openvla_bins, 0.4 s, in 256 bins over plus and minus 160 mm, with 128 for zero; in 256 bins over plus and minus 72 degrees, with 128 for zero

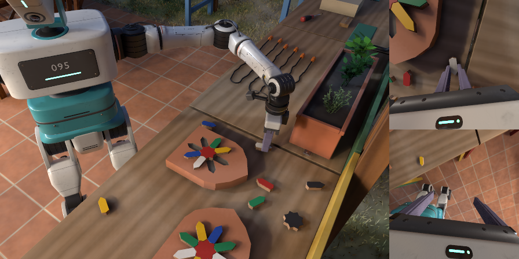R -539 -18 674, -1 72 70, -92 26 -29, 128. L 250 55 1064, -1 72 70, 25 -67 70, 21. Base. Camera 1620, 1 -72 -70

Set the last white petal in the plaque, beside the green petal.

128 128 128 128 128 128 255 126 104 104 128 120 120 22 128 128 128
